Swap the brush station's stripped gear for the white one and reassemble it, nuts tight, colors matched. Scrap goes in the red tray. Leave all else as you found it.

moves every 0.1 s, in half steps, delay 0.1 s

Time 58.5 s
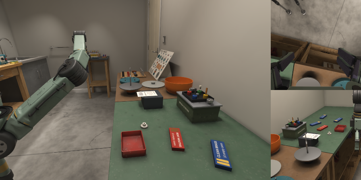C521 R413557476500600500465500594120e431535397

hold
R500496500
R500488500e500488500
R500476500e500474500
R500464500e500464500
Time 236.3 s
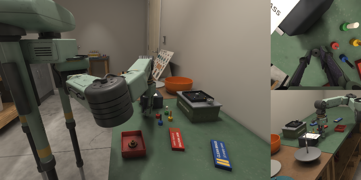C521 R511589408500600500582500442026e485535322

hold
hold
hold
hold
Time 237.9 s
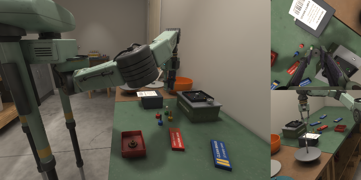C521 R541560420499600500579501561025e502518343

R605482539502414498500
R605484539500414496500
R599484539500418496500
R586486533500428496500
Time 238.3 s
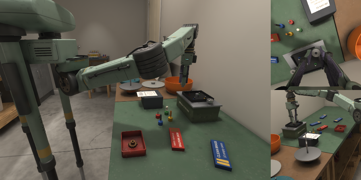C521 R566555430499600500519500598025e513518361

R563498521500448496500
R538510512500470498500
R517510504500486498500
R506506501
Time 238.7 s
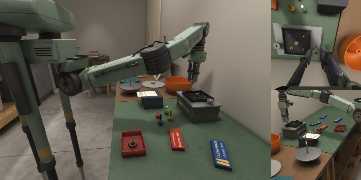C521 R579554435499600500480500598025e517519375

hold
hold
hold
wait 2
R500502500500492500500
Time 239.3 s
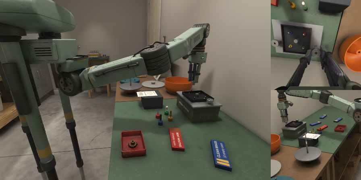C521 R580555435500600500477500597025e517519375

R500504500500482500500
R500506500500472500500
R500508500500466500500
R500508500500464500500
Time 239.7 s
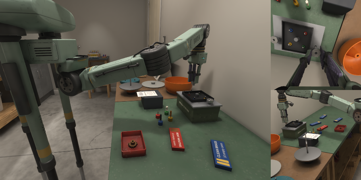C521 R580556435500600500466500594025e518520375

R500508500500466500500
R500512500500472500500
R500520500500480500500
R500526500500490500500
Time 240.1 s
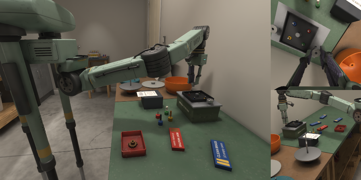C521 R580558435500600500444500583025e518521375

R500530498
R502528498
R500520500
R500510500
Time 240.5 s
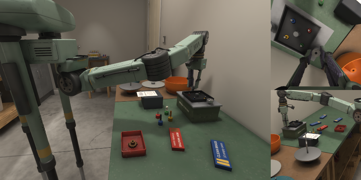C521 R580564435500600500441500580025e518525373

hold
R500502502
hold
R500502502500508500500
R500502502500546500500
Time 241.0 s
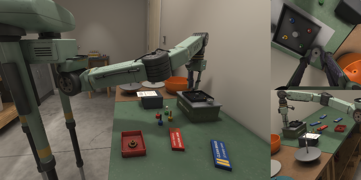C521 R580565435500600500441500581025e518525373

R500502502502586500500
R500502502500608500500
R500502502500614500500
R500502502502614500500
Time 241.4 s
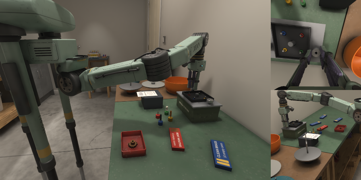C521 R580565435500600500489500599025e518524373

R500502502500614500500
R500502502500612500500
R502502502500616498500
R502502502500614500500
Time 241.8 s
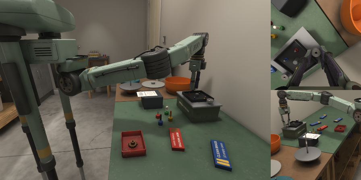C521 R580565435500600500557500582025e518522373

R502502502500612500500
R502502502500614498500
R502500502500612498500
R502500500500614500500
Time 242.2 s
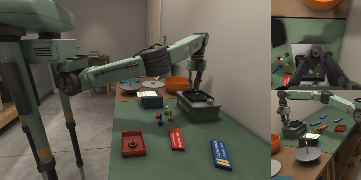C521 R580565435500600500599501513025e517520373

R502500500500614498500
R502500500500612498500
R502500500500612500500
R502500500500614500500
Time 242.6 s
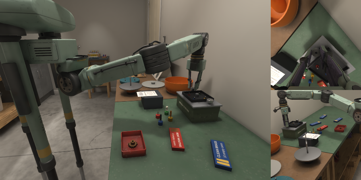C521 R580565435500600500570500428025e516518373

R502500500500614498500e498494498
R502500500500612500500
R502500500500614500500
R500500500498612500500
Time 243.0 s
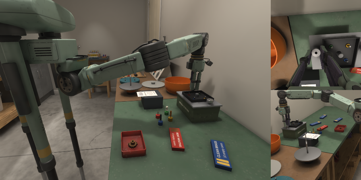C521 R580565435500600500494500400025e516516373

R500500500500612500500
R500500500500610500500
R500500500498612500500
R500500500498612500500
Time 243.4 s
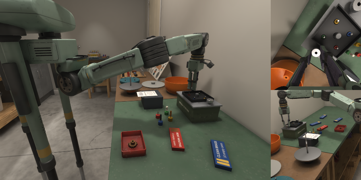C521 R580565435500600501429500429025e515513373

R500500500500614500500
R500500500500612500500
R500500500500606500500
R500500500500568500500
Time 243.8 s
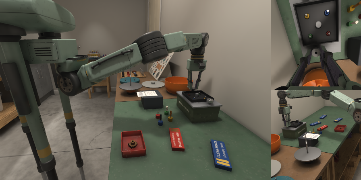C521 R580565435500600500400500504025e514509374

R500500500500526500500
hold
hold
R500500502500500500510
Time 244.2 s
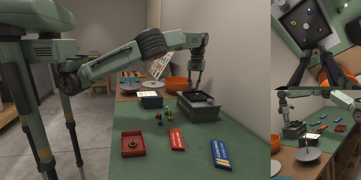C521 R580565435500600500410500543025e513508375

R500500502500500500509
R500500500
hold
R500500498500492500500
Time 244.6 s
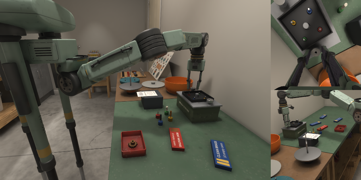C521 R580565435500600500410500543035e513508375

R500500500500456500500
R500500500500416500500
R500500500500398500500
R500500500500394500500
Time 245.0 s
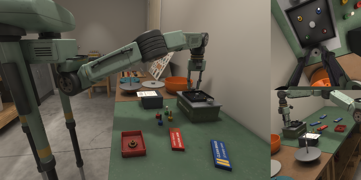C521 R580565435500600500401500514034e514509374

R500500500500394500500
R500500500500394500500
R500502500500394500500
R500500500500394500500
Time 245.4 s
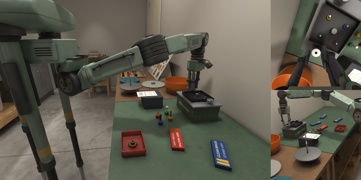C521 R580565435500600500415500448034e515512373

R500500502500394500500
R500500500500394500500
R500500500500394500500
R500500500500394500500
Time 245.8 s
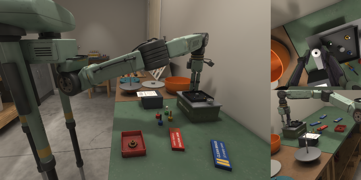C521 R580565435500600500477500403034e516516373

R500500500500394500500
R500500500500394500500
R500500500500392500500
R500500502500394500500
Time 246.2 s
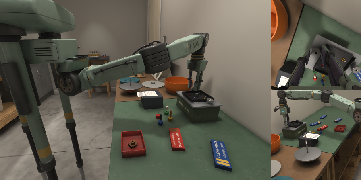C521 R580565435500600500560500420034e517518373

R500500502500392500500
R500500500500392500500
R500500500500394500500
R500500500500394500500
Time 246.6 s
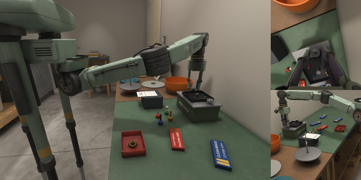C521 R580565435500600500597500477034e517520373

R500502500500394500500
R500500500500394500500
R498500500500394500500
R500500500500394500500
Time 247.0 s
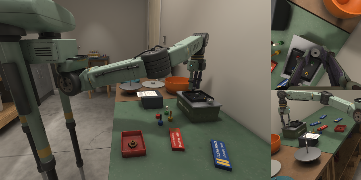C521 R580565435500600500580500560034e518522373

R500500500500394500500
R500500500500392500500
R500500500500392500500
R500500500500400500500
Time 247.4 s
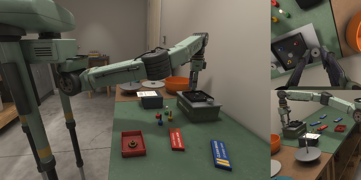C521 R580565435500600500524500597034e518524373

R500500500500436500500
hold
hold
R500500500500500500484
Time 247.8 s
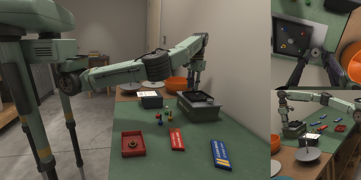C521 R580565435500600500466500594034e518525373

hold
hold
hold
hold
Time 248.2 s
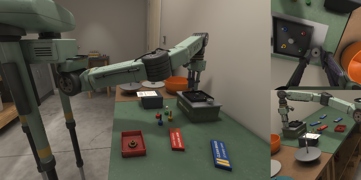C521 R580565435500600500466500594028e518525373

hold
hold
R500500502500500500490
R498500502500508500500
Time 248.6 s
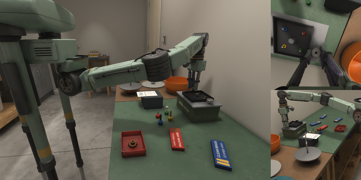C521 R580565435500600500467500594025e518525373

R498500502500544500500
R498500502500584500500
R500500502500604500500
R500500502500610500500
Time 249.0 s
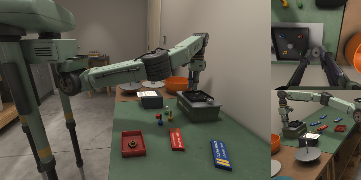C521 R580565435500600500496500600025e518524373

R500500504500608500500
R500500504500608500500
R500500504500610500500
R500500504500610500500
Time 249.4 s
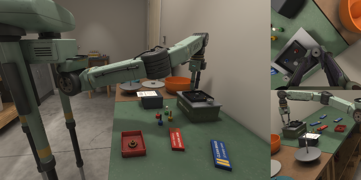C521 R580565435500600500569500572025e518522372

R500500504500610500500
R500500504500610500500
R502498504500608500500e500496504
R502498504500608500500
